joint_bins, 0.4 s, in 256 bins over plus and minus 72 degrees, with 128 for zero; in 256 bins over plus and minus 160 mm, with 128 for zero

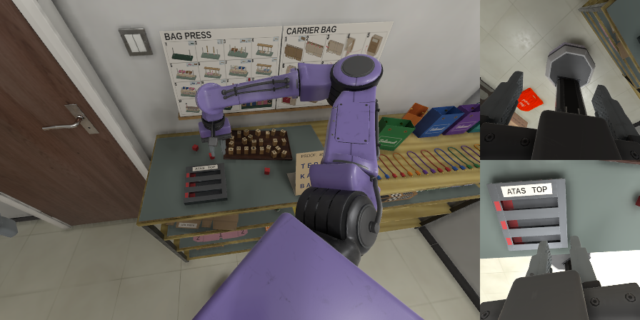R joints 137 63 38 112 -48 -90 96, 463 -315 199, 0 1 -100, -53 -85 0, 28. L joints 152 41 54 105 98 110 -166, 427 176 406, 0 0 -100, 0 -100 0, 94. Torso joints 776. Head -46 51. Camera 103 -55 686, 44 -45 -78, -72 -69 0

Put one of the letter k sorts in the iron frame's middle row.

108 124 128 100 125 143 117 75 128 128 128 128 128 128 128 255 128 128 128
